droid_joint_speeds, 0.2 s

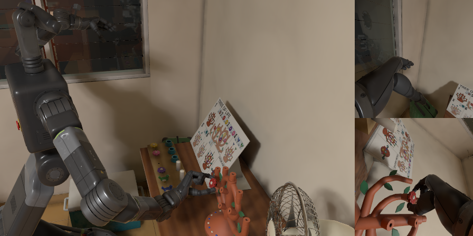R joints 8 70 -54 95 -97 -55 90, 465 -439 177, 89 -46 -3, 44 82 35, 21, tips 14 22 124, 15 71 125, 6 45 63, -10 43 56, -22 42 51. L joints 29 87 19 136 68 -79 95, 382 333 577, 65 -39 -66, -70 -64 -32, 96, tips 15 12 123, 21 -106 124, 4 -106 125, -13 -107 122, -28 -104 102. Torso joints 366. Base. Camera -118 -1155 971, 45 75 -49, 86 -51 1

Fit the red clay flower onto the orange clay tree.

[0.01, 0.00, 0.00, 0.00, 0.00, 0.02, 0.00, 0.93, 0.000, 0.000, 0.000, 0.000, 0.000, 0.000, 0.000, 0.000, 0.000, 0.000, 0.000, 0.000, 0.000, 0.000, 0.000, 0.00, 0.00, 0.00, 0.00, 0.00, 0.00, 0.00, 0.00, 0.000, 0.000, 0.000, 0.000, 0.000, 0.000, 0.000, 0.000, 0.000, 0.000, 0.000, 0.000, 0.000, 0.000, 0.000, 0.000, 0.000, 0.000, 0.00]
